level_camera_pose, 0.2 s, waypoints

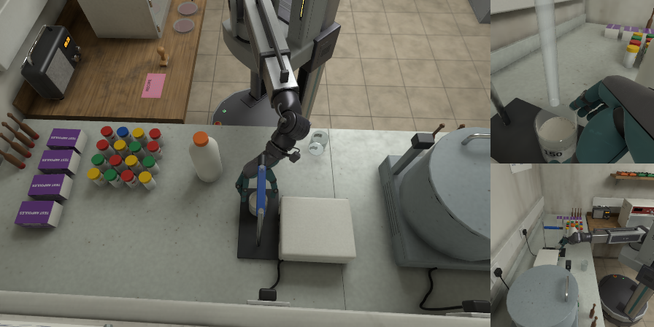R 21 814 324, 6 81 -59, -100 1 -9, 71, tips 15 4 122, 21 90 123, 3 91 123, -13 91 120, -28 91 104. Camera 887, -2 88 47, 100 2 0
R505703331506581441400501491071t500500500i500500500m500500500r500500500l500500500

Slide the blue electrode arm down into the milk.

R505691343506581441400501491067t500504500i500498501m500499500r500498500l500498501
